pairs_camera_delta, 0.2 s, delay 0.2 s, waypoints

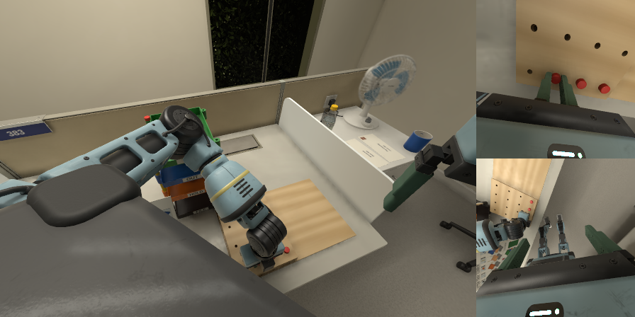R 251 77 214, 0 72 69, 84 37 -38, 110. L 64 318 566, 0 70 71, 94 -25 25, 17. Base. Head 32 44. Camera 658, 0 -72 -69

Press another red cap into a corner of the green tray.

R: position x=+0 y=+0 z=+0 rotation rx=+0.1 ry=-0.1 rz=-0.2 | L: position x=+0 y=-36 z=-21 rotation rx=+0.1 ry=+0.0 rz=-0.1 grip=-17 | base forward=+0 left=+0 turn_left=+0.0
